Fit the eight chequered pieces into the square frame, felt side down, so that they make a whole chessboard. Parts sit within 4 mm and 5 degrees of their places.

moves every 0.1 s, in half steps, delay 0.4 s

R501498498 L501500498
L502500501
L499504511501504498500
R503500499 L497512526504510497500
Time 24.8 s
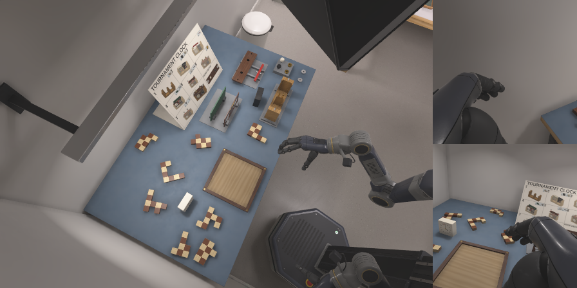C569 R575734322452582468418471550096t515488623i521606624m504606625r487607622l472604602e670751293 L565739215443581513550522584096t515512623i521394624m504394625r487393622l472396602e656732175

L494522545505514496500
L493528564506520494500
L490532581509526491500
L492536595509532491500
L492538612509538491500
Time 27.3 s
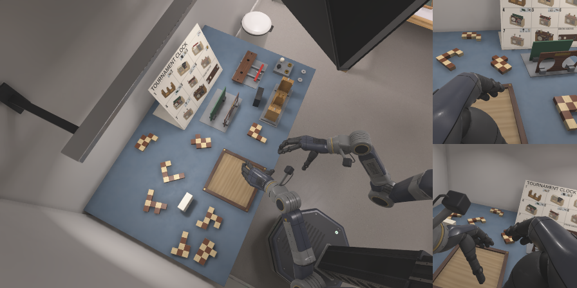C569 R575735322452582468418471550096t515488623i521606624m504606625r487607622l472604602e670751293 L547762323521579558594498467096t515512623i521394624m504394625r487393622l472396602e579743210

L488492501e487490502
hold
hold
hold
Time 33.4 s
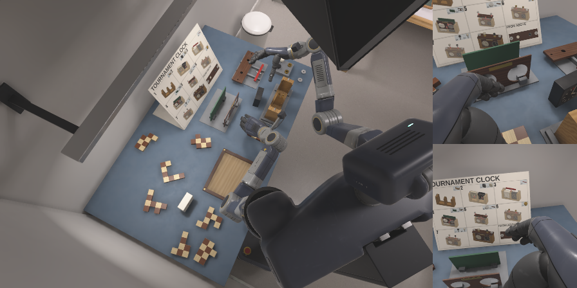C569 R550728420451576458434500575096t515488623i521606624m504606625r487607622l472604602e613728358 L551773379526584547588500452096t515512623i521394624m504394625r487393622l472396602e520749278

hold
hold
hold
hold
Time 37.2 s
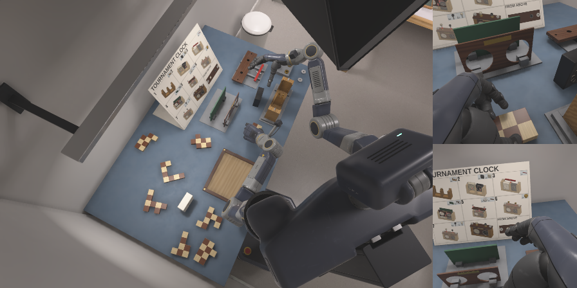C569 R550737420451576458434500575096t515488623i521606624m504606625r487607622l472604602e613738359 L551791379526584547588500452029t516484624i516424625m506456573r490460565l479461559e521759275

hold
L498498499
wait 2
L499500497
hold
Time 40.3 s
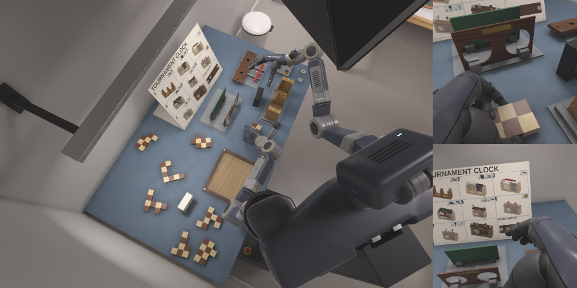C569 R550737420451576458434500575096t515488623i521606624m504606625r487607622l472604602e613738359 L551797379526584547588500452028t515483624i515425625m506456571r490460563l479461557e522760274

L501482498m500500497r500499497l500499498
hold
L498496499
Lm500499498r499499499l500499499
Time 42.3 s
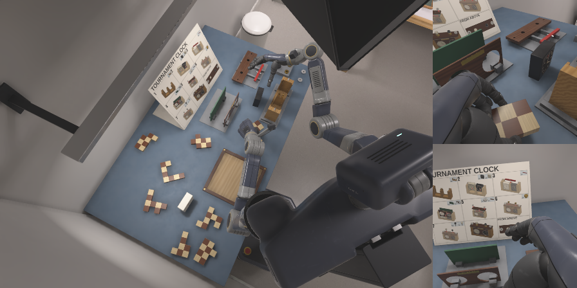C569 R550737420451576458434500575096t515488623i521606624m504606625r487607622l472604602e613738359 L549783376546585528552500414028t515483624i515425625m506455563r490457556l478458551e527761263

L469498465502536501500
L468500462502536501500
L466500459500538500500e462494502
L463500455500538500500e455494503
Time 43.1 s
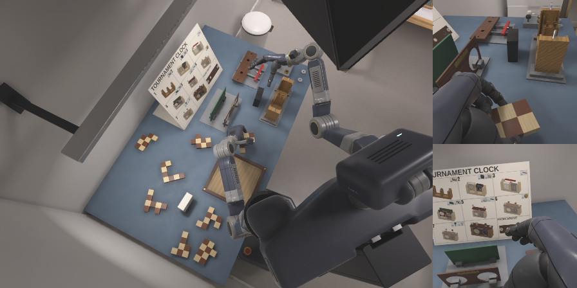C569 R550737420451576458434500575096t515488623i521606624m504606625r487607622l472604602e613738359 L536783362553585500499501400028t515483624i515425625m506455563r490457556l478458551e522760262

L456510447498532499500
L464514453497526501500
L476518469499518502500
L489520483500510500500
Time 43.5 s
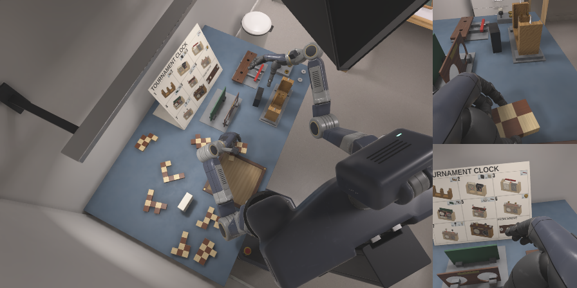C569 R550737420451576458434500575096t515488623i521606624m504606625r487607622l472604602e613738359 L526785350552585487473502404028t515483624i515425625m506455563r490457556l478458551e515759261

L496516491
L500510496
hold
hold
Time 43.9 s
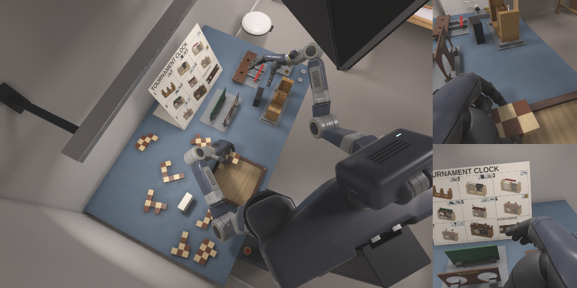C569 R550737420451576458434500575096t515488623i521606624m504606625r487607622l472604602e613738359 L520787342549585478458501409028t515483624i515425625m506455563r490457556l478458551e512758261

hold
L503500499498502504500
L503504499
L503508499499500502500
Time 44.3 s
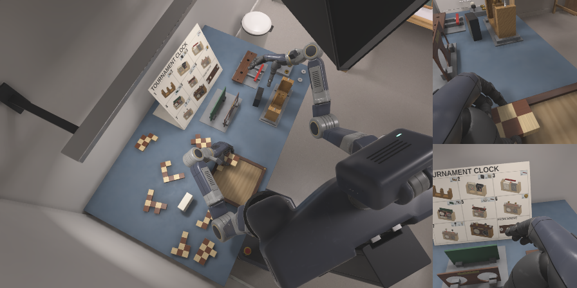C569 R550737420451576458434500575096t515488623i521606624m504606625r487607622l472604602e613738359 L519790341549584477456501410028t515483624i515425625m506455563r490457556l478458551e512758261

L503514499
L501516498
L501514498
L501506503
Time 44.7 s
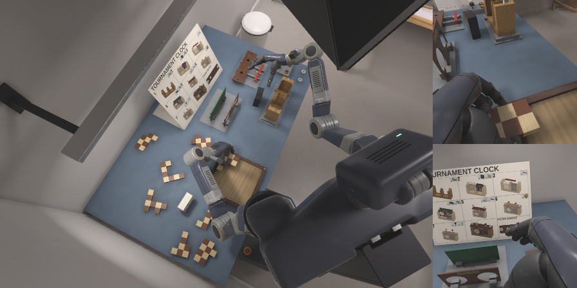C569 R550737420451576458434500575096t515488623i521606624m504606625r487607622l472604602e613738359 L519791341547585476455500411028t515483624i515425625m506455563r490457556l478458551e512758261

L499500506
hold
L499500502
hold
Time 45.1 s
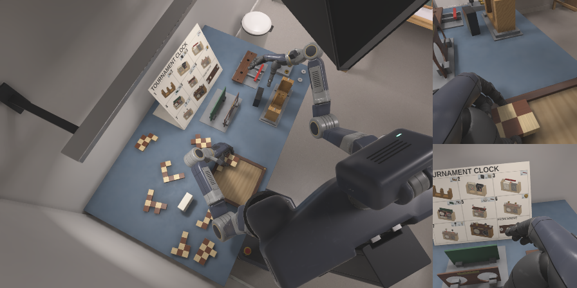C569 R550737420451576458434500575096t515488623i521606624m504606625r487607622l472604602e613738359 L519794341547585476455500410028t515484624i515425625m506455563r490457556l478458551e512758261

L500500500
hold
hold
L500502500t500489499i501510499
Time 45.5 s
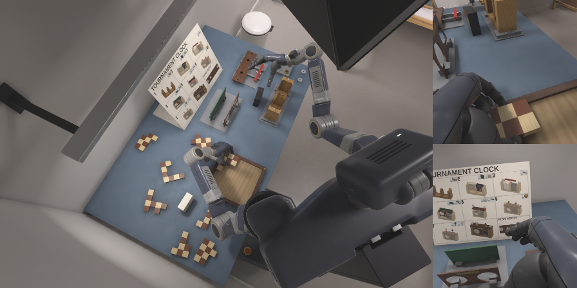C569 R550737420451576458434500575096t515488623i521606624m504606625r487607622l472604602e613738359 L519794342547585476455500411029t515484624i515426625m506455563r490457556l478458551e511758262

Lt499500500i499500500
L500502500t500501500i500498500
Lt500502500i500497500
Lt500502500i500495500
Lt500504499i499492500m500501503r500501502l500501501
L503494499t500503500i499491501m500500506r500503503l501502505
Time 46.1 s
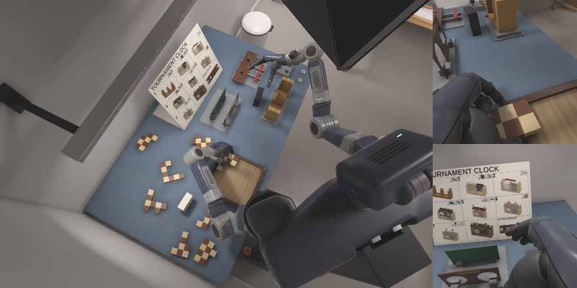C569 R550737420451576458434500575096t515488623i521606624m504606625r487607622l472604602e613738359 L519794342547585476455500411031t515486625i515425625m506455563r490457556l478458551e511758262

L503486499i499491501m500500506r500502506l500501503
L501474498i500497500m500500506r500501504l501502505
L502468496t500499500i500501500m500501505l501501504e485494499
L502472496m500501504r500500502
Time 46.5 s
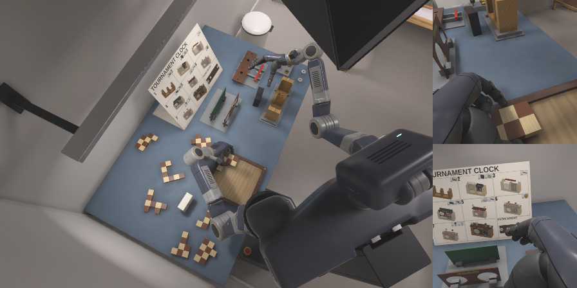C569 R550737420451576458434500575096t515488623i521606624m504606625r487607622l472604602e613738359 L519794342547585476455500410036t515489624i516421625m506456565r490458557l478459551e510758262

L501478498r500500502
Lr500500502l500500502
L501496498m500500501r500500502
Lr500500502
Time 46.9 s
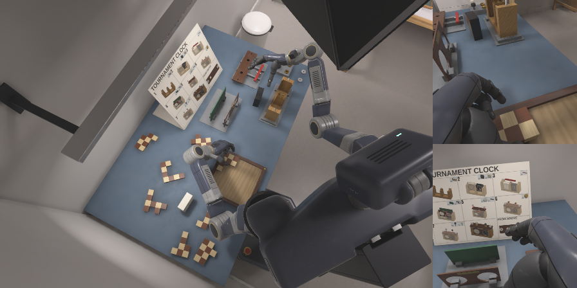C569 R550737420451576458434500575096t515488623i521606624m504606625r487607622l472604602e613738359 L519789342547585476455500410039t515490624i515416626m506456572r490460562l479461557e509757262

Lr500500502
L501496498t500503500i500498500
L494482499500498500500
L481468501498492499500t500502500
L455468508497480496500
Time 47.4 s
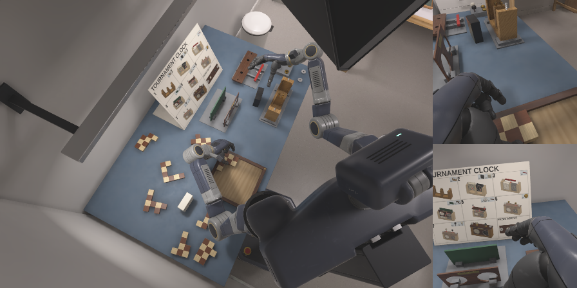C569 R550737420451576458434500575096t515488623i521606624m504606625r487607622l472604602e613738359 L519787342547585476456500410038t515490624i515417626m506457574r490460565l478461560e508757262

L428472511499470493500
L410480515499464490500
L401486515499460490500
L398492516498458492500
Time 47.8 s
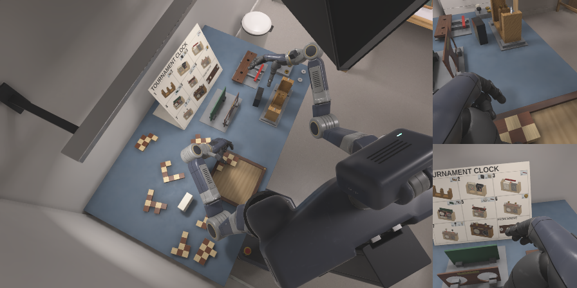C569 R550737420451576458434500575096t515488623i521606624m504606625r487607622l472604602e613738359 L516782343549584478460499409041t515492624i515415626m506457574r490460566l479461560e507756262

L398494516499458493500e469484499
L401496515501458494500
L401498515502458496500
L403498516501458498500
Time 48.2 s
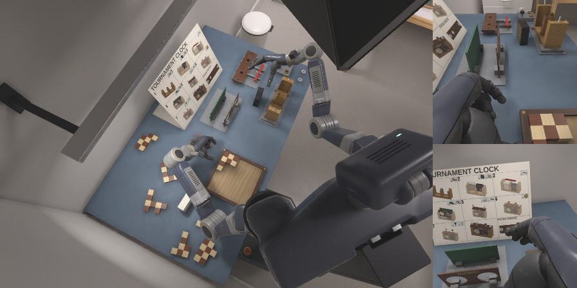C569 R550737420452576458434500575096t515488623i521606624m504606625r487607622l472604602e613738359 L493778347560580494491499400041t515492624i515415626m506457574r490460566l479461560e500753262

L403498516501458498500
L403500516500458500500
L403502516499458502500
L403502516500458504500e476482507
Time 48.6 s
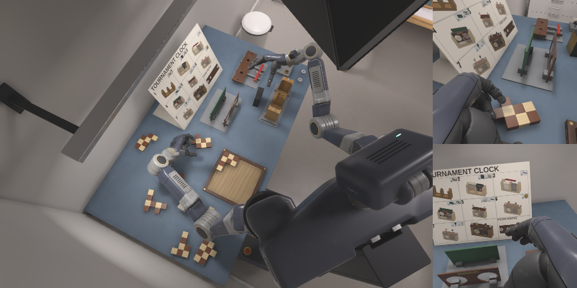C569 R550737420451576458434500575096t515488623i521606624m504606625r487607622l472604602e613738359 L474778351562578511518500402041t515492624i515415626m506457574r490460566l479461560e496751262

L405504517499458506500
L405508517497458505500
L406510518497458505500
L408514519494458506500
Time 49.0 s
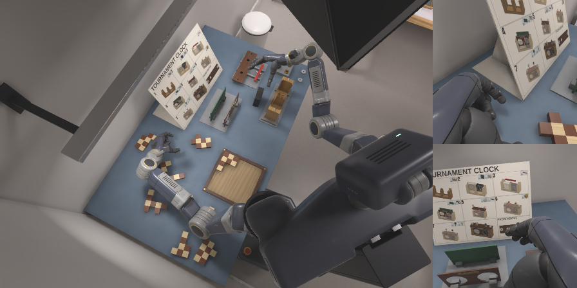C569 R550737420452576458434500575096t515488623i521606624m504606625r487607622l472604602e613738359 L449778357554577532551500414041t515492624i515415626m506457574r490460566l479461560e490747265

L411518518493458508500
L425526516494464506500
L443532513495474504500
L467534507495484504500
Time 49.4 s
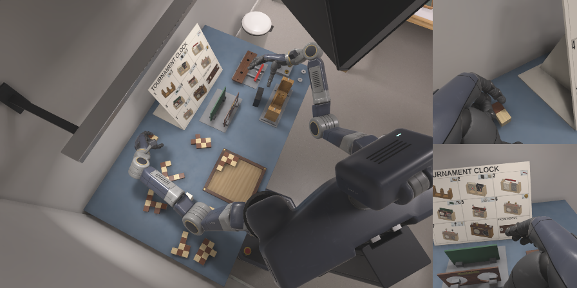C569 R550737420452577458434500575096t515488623i521606624m504606625r487607622l472604602e613738359 L427781361540580545575499434041t515492624i515415626m506457574r490460566l479461560e484743269

L487530502498492504500
L501520498
L504510497
hold
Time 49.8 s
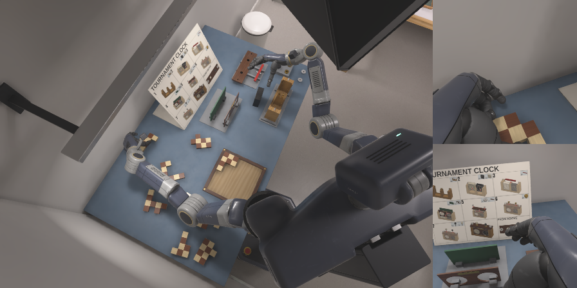C569 R550737420452577458434500575096t515488623i521606624m504606625r487607622l472604602e613738359 L413788364528582549587499451041t515492624i515415626m506457574r490460566l479461560e481738276

hold
hold
hold
L504498500
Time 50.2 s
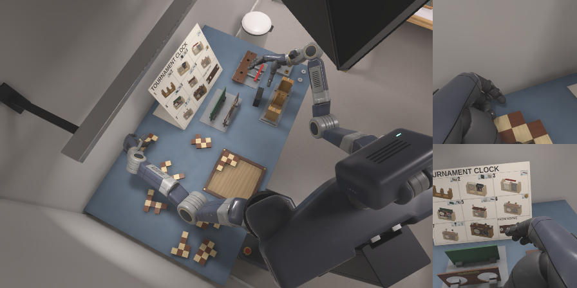C569 R550737420452577458434500575096t515488623i521606624m504606625r487607622l472604602e613738359 L412791364527583549588500452041t515492624i515415626m506457574r490460566l479461560e481738277

L507496499
hold
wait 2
L504508500t500496500i500503500
L509518500t500495500
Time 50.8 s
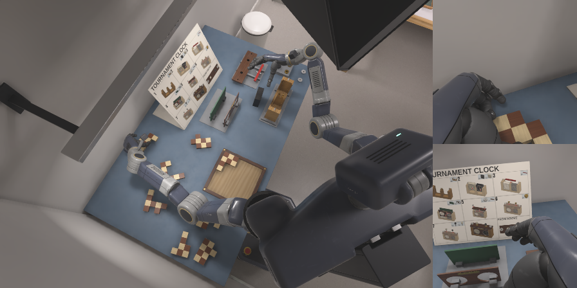C569 R550737420452576458434500575096t515488623i521606624m504606625r487607622l472604602e613738359 L413791364527583549588500452041t515492624i515415626m506457574r490460566l479461560e482739276

L509524500i500504500
L504522500t500496500i500504500
L503514499t500497500i500504500
L501504498t500497500i500505500
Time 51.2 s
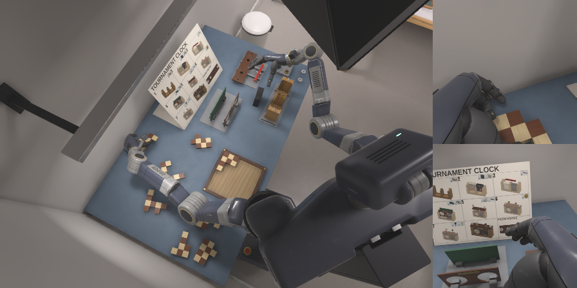C569 R550737420452577458434500575096t515488623i521606624m504606625r487607622l472604602e613738359 L413792364527583549588500452039t515490624i515416626m506457574r490460566l479461560e482739277

Lt500496500i500505500
Lt500496500i500506500
Lt500498500i500504500
Lt501490499i501511498m500500498r500500498l500500498
